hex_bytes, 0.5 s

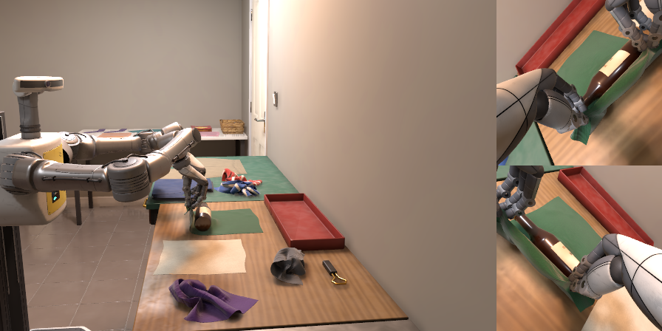R -199 473 1553, -18 98 -6, 93 19 32, 0, tips 17 43 135, 26 56 136, 8 56 136, -11 52 132. L -224 472 1729, -19 98 3, -97 -19 14, 0, tips 18 -45 134, 25 -62 133, 9 -55 137, -11 -53 132. Base. Camera 571, 0 21 98, 100 -1 0

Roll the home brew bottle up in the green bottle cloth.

7F48327EC8157F4802FFD8008008008008008008008008008008008007EE7CF7F17EC803804FFF800800800800800800800800800800800800800800800
